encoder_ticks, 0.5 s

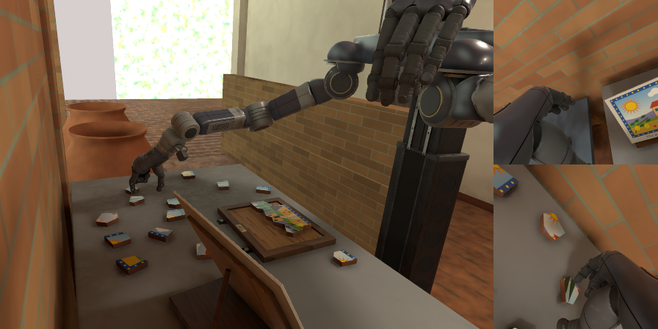R joints 32 63 -74 57 33 -57 21, 684 -262 54, 2 -25 -97, 100 9 0, 38, tips 15 10 124, 15 83 125, 7 44 74, -10 40 66, -22 39 60. L joints 82 103 -43 98 81 -109 44, 402 410 443, 0 0 -100, -87 -50 0, 96, tips 15 12 123, 21 -106 124, 4 -106 125, -13 -107 122, -28 -104 102. Torso joints 582. Base. Camera 696 745 475, -30 -90 -32, -95 30 6
2410,2764,1205,2702,2421,1398,2282,38,15,10,124,15,83,125,7,44,74,-10,40,66,-22,39,60,2976,3219,1560,3167,2975,805,2552,96,15,12,123,21,-106,124,4,-106,125,-13,-107,122,-28,-104,102,582,0,0,2048

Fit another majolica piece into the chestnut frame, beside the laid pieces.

2359,2790,1218,2565,2448,1475,2195,38,15,10,124,15,83,125,7,43,73,-10,41,66,-22,39,60,2976,3219,1560,3168,2975,805,2553,96,15,12,123,21,-106,124,4,-106,125,-13,-107,122,-28,-104,102,582,0,0,2048
